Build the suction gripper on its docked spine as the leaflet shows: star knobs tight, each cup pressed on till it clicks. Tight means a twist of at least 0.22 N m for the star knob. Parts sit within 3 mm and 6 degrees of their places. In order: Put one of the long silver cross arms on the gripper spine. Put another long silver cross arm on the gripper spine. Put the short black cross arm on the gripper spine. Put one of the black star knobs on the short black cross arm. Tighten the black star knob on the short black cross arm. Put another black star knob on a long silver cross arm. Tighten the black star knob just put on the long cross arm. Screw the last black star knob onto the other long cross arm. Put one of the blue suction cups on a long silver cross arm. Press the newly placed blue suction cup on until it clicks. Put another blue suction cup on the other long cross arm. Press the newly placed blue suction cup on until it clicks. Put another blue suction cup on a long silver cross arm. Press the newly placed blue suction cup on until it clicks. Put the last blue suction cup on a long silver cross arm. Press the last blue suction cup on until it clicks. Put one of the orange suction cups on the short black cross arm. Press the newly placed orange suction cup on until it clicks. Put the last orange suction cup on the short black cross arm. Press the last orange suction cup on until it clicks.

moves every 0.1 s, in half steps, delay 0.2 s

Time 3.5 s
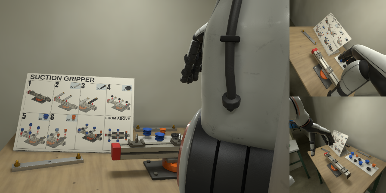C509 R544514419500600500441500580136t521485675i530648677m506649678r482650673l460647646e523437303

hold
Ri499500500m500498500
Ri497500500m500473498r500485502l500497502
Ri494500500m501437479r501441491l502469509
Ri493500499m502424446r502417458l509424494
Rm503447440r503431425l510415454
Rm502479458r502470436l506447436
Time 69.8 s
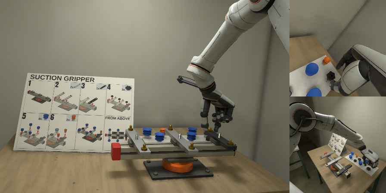C509 R577576515501600500580500560026t522533676i522599678m509562606r486557594l470555584e571462404

R500522498
R500510498
hold
hold
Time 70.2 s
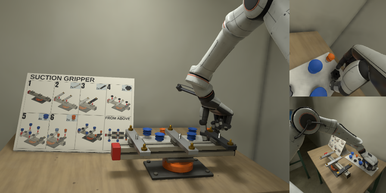C509 R577583516501600500580500560026t522533676i522599678m509562606r486557594l470555584e571464406

Rt500502500i499499500
Rt500507500i499493500
Rt500511500i500490500
Rt500506500i501490500
Rt500501499i500500499m500501499r500500499
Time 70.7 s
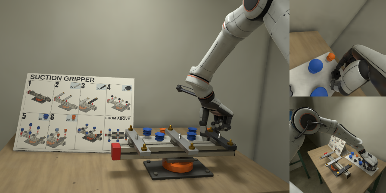C509 R577583516500600500580500560021t522536676i521596678m509561605r486557594l470555584e571464406

Rt501504498i501499498m500501497r500501496l500501497
R500500498t501510498i500494498m500500495r500500496l501500496
Rt501511499i500492499r500500496l501501496
Rt501511498i500491499m500500495r500500496l501501496
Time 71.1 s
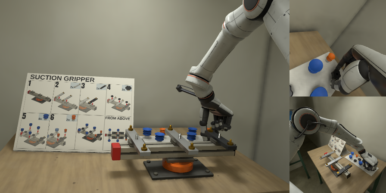C509 R577583516500600500580500560020t521537676i522593677m509562604r486557593l470556583e571464406

Rt502512498i501491498m500500496r500500496
Rt502513497i502490497m500500496r500501496l500501497
R500496498t502514497i502489497m500500496r500501496l500501497
R500476498t502515497i501488497m500500496r500501496l500501497
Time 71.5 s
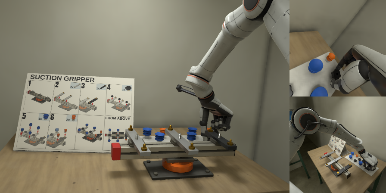C509 R577583515500600500580500560017t521539676i522592678m509562598r486557587l470557578e571464406

R501450494t502513497i501489498m500500496r499501497l500501497
R497426477t502511498i501490498m500501496r499501497
R495416456t501506499i501494499r499502498l500501498
R491420437m500501498r500502498
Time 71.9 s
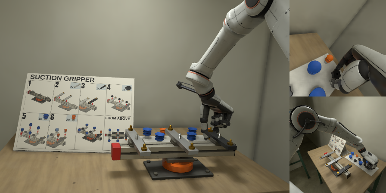C509 R577578515500600500580499560017t521540677i522593678m509562593r486558582l469558574e572461403

R490430422t501509498i501492498m500501499
R488442412t501511497i501490497r500502499
R489448406t501512497i501489497
R490456404t501513497i501487497
